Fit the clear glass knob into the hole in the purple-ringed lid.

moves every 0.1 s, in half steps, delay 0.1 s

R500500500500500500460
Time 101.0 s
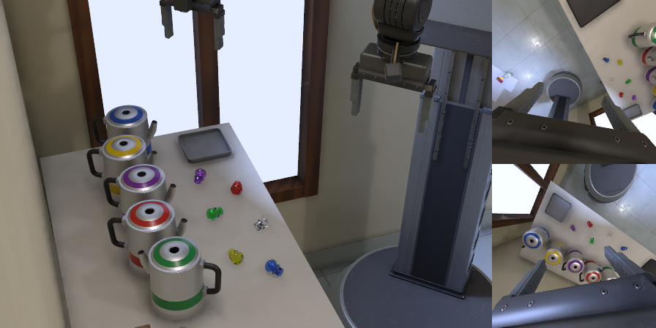C537 R471688607500600500589500455110e483598665 L560683524500600500411500546110e622593540

R506500494500492500460
R519502483503478499460
R529502472505460498500
R536502464507444498460
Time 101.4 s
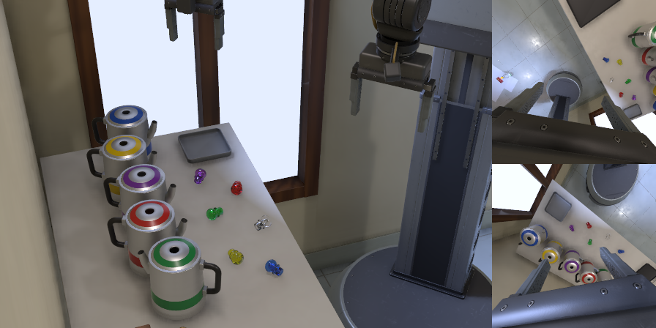C537 R474688605501600502595500468080e483596661 L560683524500600500411500546110e622593540

R541502457509432499472
R543504458511424500500
R540504459510422502500e512488432
R539504463510420502500e500506441
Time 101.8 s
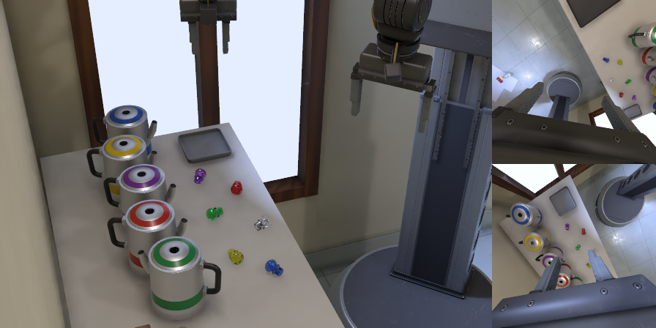C537 R481689597499600508599500511052e486592650 L560683523500600500411500546110e622593540

R536502464509418503500e499508444
R534504465509418503500e501510445
R534504464509420505500e508502448
R536504464508420507500e509502450
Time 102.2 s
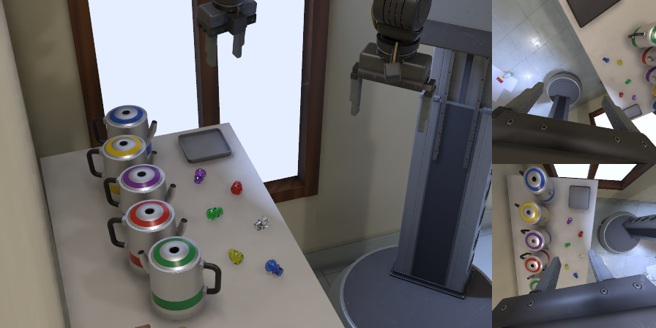C537 R489690589489599512573500568052e487593636 L560683524500600500411500546110e622593540

R536502464505420508500e511500453
R534502464503420510500e515496459
R534502464503420510500e515496463
R535504462502418511500e508506465
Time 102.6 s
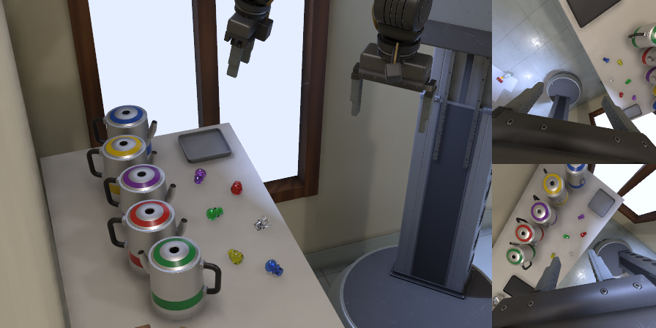C537 R496690582477597506525500597052e490592626 L560683524500600500411500545110e622593540

R538504460500418511500e507508469
R538504459498420510500e510500474
R541504457497424509500e509502476
R540502459497432508500e499514478
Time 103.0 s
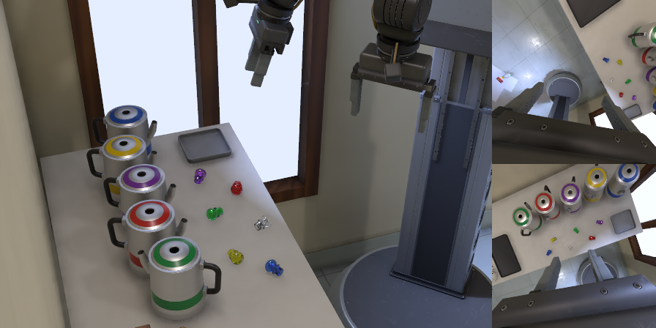C537 R504691573471595491470500595052e491593620 L560683523500600500411500546110e622593540

R536502464498446506500e492520480
R529502472496458505500e493520483
R518502481497474503500e493514489
R510502491
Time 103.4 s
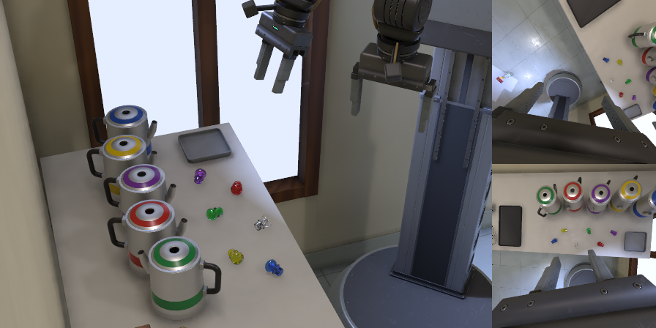C537 R510692567472594480442500581052e490597617 L560683524500600500411500546110e622593540

hold
R502500501500500500500
hold
hold
R500504500 L500504500
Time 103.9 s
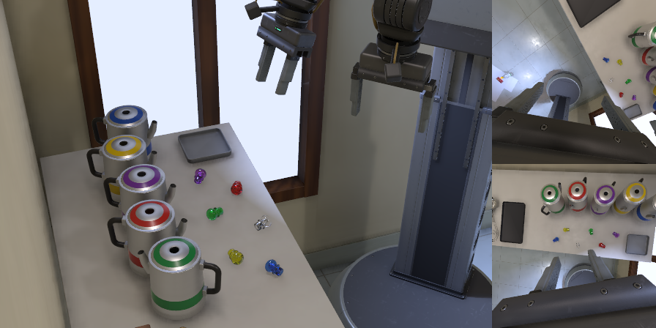C537 R510692567472594480441500581052e490597616 L560683524500600500411500546110e622593540

R500512500e499514502 L500512500e500512500
R500522500e499524504 L502522501e502524501
R500530500e499534504 L502530501e502532501
R500536500e499538502 L500536500e500538500
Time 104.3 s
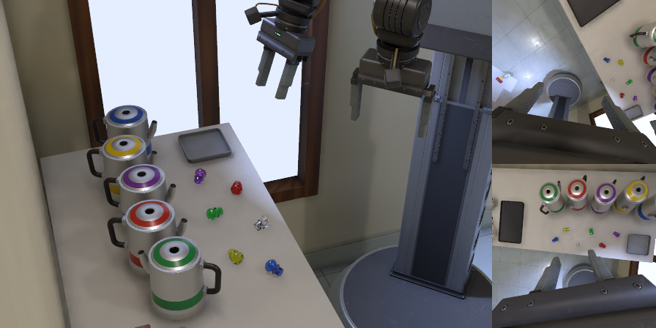C537 R510696567472594480441500581052e490601617 L560687524500600500411500545110e622597540

R500546500e500544500 L500546500e498544499
R500554500e499548497 L500554500e499550497
R500556500e498552495 L500556500e497550497
R500550500e499548497 L500550500e499546497
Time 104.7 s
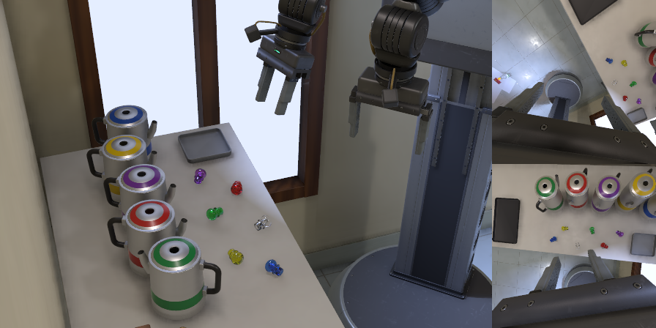C537 R510706567472594480441500581052e490611616 L560698524500600500411500546110e622607539

R500544500e500544500 L500544500e500544500
R502544501e499544502 L502542501e500544500
R502544501e500544500 L502544501e500544500
R500542500e499542502 L500542500e500542500
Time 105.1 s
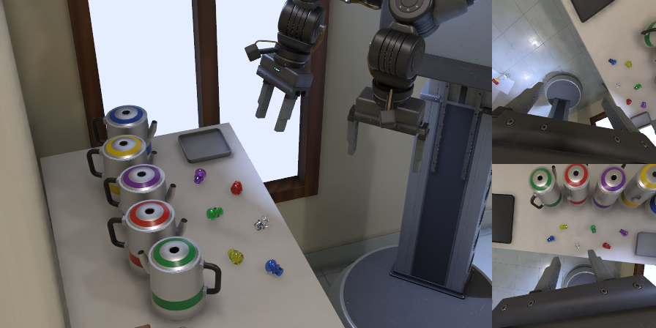C537 R510715567472594480441500581052e490620616 L560707524500600500411500546110e622616539

R500542500e500542500 L500544500e500544500
R500542500e499544502 L500542500e500544500
R502546501e500546500 L500546500e500546500
R500544500e499544502 L500542500e500544500
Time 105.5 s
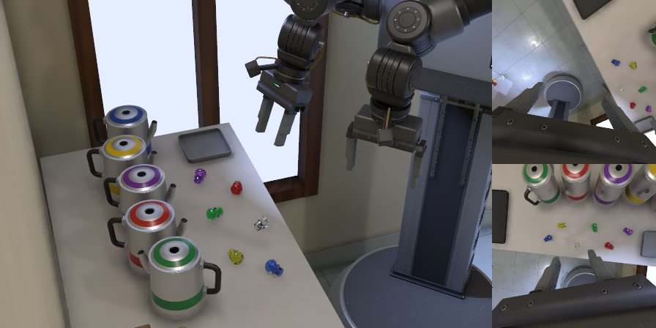C537 R510724567472594480441500581052e490629616 L560716524500600500411500546110e622624539

R500544500e499544502 L500542500e500544500
R500544500e499544502 L500544500e500544500
R502544501e499544502 L500544500e500544500
R502546501e500546500 L502546501e500546500
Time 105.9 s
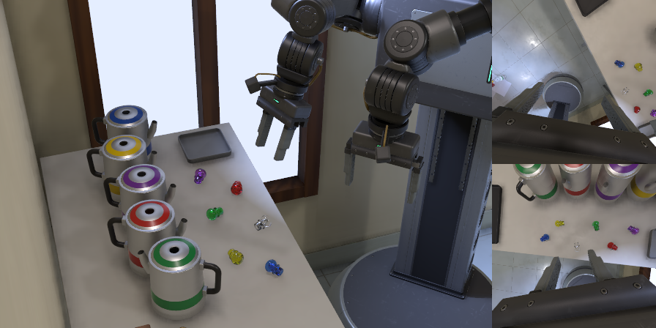C537 R510733567472594480441500581052e490638616 L560725524500600500411500546110e622634539

R500546500e500546500 L500546500e500546500
R500544500e499546502 L500546500e500546500
R500544500e499544502 L500544500e500544500
R500544500e500544500 L502544501e500544500
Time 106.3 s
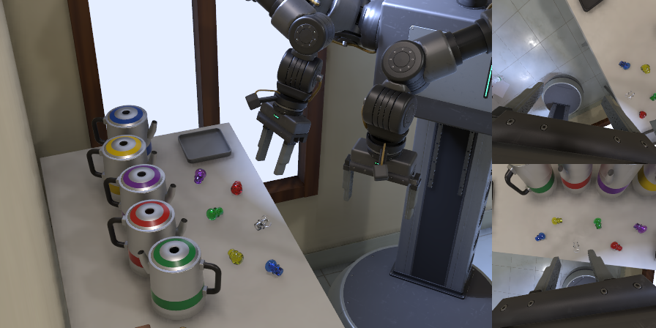C537 R510741567472594480441500581052e490645616 L560733524500600500411500546110e622641539

R500544500e500544500 L502544501e500544500
R502546501e500546500 L500546500e500546500
R500544500e499544502 L500544500e500544500
R500544500e499544502 L500544500e500544500
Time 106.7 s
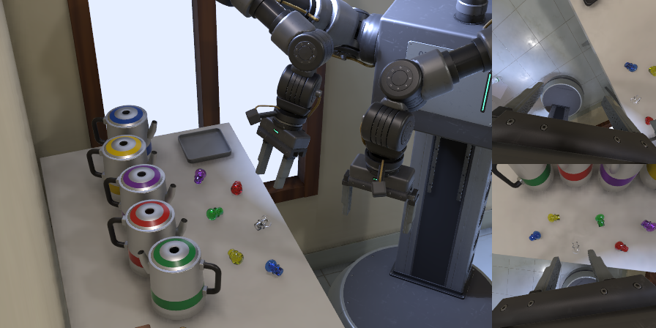C537 R510752567472594480441500581052e490656616 L560743524500600500411500546110e622652539

R500544500e499544502 L500544500e500544500
R502546501e500546500 L500546500e500546500
R500544500e500546500 L500544500e500546500
R500540500e499544502 L500542500e502544501
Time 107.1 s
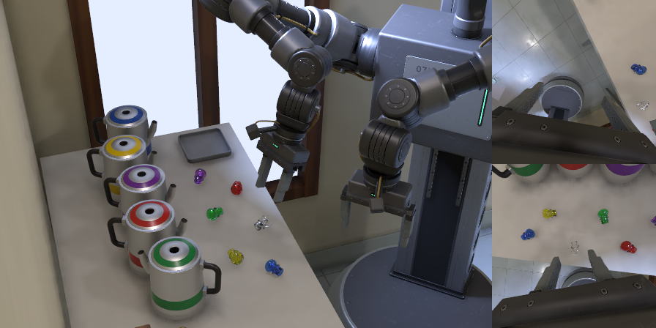C537 R510761567472594480441500581052e490665616 L560752524500600500411500546110e622661539

R500534500e500540506 L500534500e503540503
R502526501e502532507 L502526501e502532505
R502516501e501520504 L502516501e501520503
R500508500e500508500
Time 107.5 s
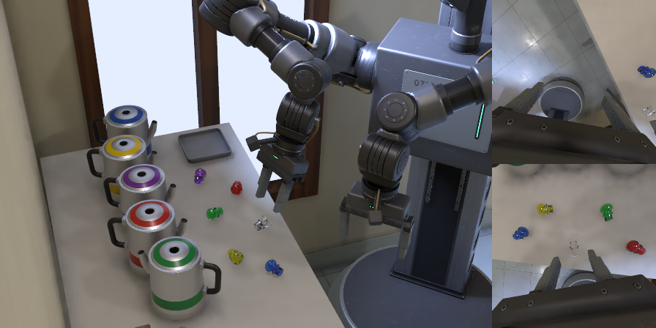C537 R510766567472594480441500581052e490672617 L560758524500600500411500546110e622668540

hold
L500502500
hold
hold
R500512500
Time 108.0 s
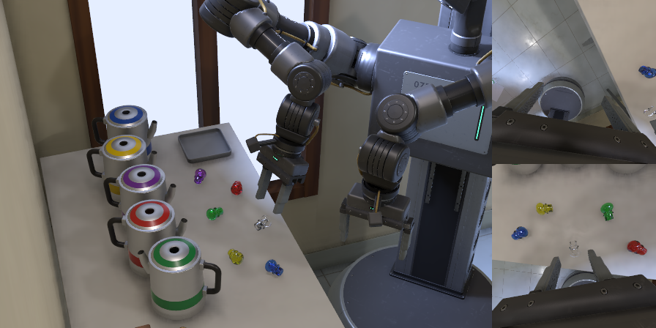C537 R510767567472594480441500581052e490672617 L560758524500600500411500546110e622668540

R499526497
R495540496
R493546495
R495542496e485536482
